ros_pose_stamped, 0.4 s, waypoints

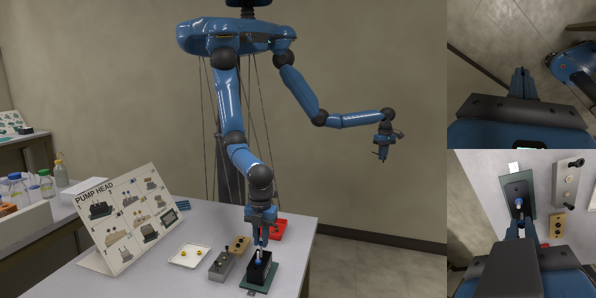R 490 -471 118, 0 0 -100, -92 -38 0, 17. L 520 480 177, 0 0 -100, -55 -84 0, 5. Base. Camera 1031 -1117 659, -71 66 -26, 69 73 -4
right_pose: {position: {x: 0.4902, y: -0.4705, z: 0.1185}, orientation: {x: -0.832, y: 0.555, z: 0.000, w: 0.001}}
right_gripper: {position: 0.0172}
left_pose: {position: {x: 0.5199, y: 0.4802, z: 0.1771}, orientation: {x: 0.959, y: -0.285, z: 0.001, w: 0.001}}
left_gripper: {position: 0.0054}
base: {forward: 0.0000, left: 0.0000, turn_left: 0.000}

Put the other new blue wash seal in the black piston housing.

right_pose: {position: {x: 0.4897, y: -0.4707, z: 0.0903}, orientation: {x: -0.832, y: 0.555, z: -0.001, w: 0.001}}
right_gripper: {position: 0.0120}
left_pose: {position: {x: 0.5197, y: 0.4801, z: 0.1774}, orientation: {x: 0.959, y: -0.285, z: 0.001, w: 0.000}}
left_gripper: {position: 0.0000}
